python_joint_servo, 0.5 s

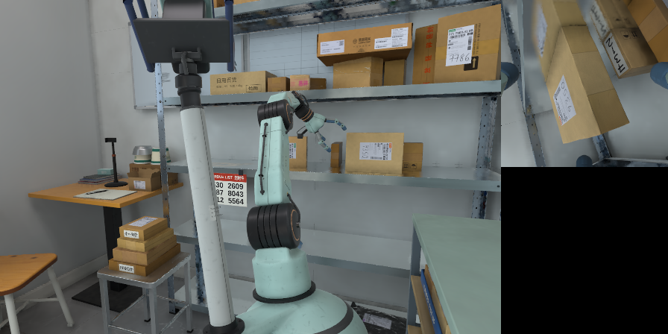R joints 55 25 53 -31 68 28, 312 -607 1080, -24 -72 -65, 36 -69 63, 124, tips 0 -70 147, 61 35 147, -61 35 146. Torso joints 49. Base. Camera -628 494 1169, 81 -56 -15, -57 -82 -2
arm.servo_j([0.963, 0.429, 0.917, -0.541, 1.179, 0.487])
arm.gripper.move(0.124)
arm.move_thumb(0.000, -0.070, 0.147)
arm.move_index(0.061, 0.035, 0.147)
arm.move_middle(-0.061, 0.035, 0.146)
torso.move(0.049)
base.move(0.000, 0.000, 0.000)

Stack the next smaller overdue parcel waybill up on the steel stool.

arm.servo_j([1.056, 0.410, 0.954, -0.464, 0.969, 0.731])
arm.move_index(0.062, 0.036, 0.147)
